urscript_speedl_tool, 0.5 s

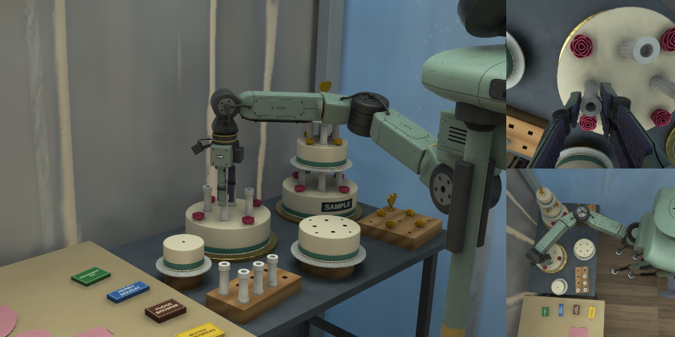R -62 576 1606, 0 100 0, 23 0 97, 25. Base. Camera 727, 1 30 96, 100 -2 0

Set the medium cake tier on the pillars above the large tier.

speedl(in_tool([0.000, 0.001, 0.000, 0.00, 0.00, 0.00]), a=5)
rq_move(70)
set_base([0.000, 0.000, 0.000])
